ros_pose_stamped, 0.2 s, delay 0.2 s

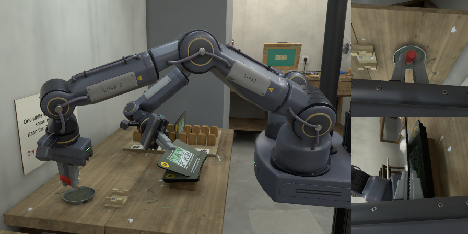R 436 149 81, -69 65 -31, 40 0 -91, 2. L 627 400 73, 10 -26 -96, 99 0 10, 12. Base. Camera 226 1068 415, 20 -95 -24, -98 -20 -1
right_pose: {position: {x: 0.4355, y: 0.1489, z: 0.0813}, orientation: {x: -0.691, y: -0.420, z: 0.157, w: 0.566}}
right_gripper: {position: 0.0019}
left_pose: {position: {x: 0.6268, y: 0.3999, z: 0.0726}, orientation: {x: 0.706, y: 0.694, z: -0.056, w: 0.129}}
left_gripper: {position: 0.0115}
base: {forward: 0.0000, left: 0.0000, turn_left: 0.000}

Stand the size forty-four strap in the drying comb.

right_pose: {position: {x: 0.4414, y: 0.1334, z: 0.1205}, orientation: {x: -0.700, y: -0.453, z: 0.119, w: 0.540}}
right_gripper: {position: 0.0000}
left_pose: {position: {x: 0.6269, y: 0.4000, z: 0.0724}, orientation: {x: 0.706, y: 0.694, z: -0.056, w: 0.129}}
left_gripper: {position: 0.0005}
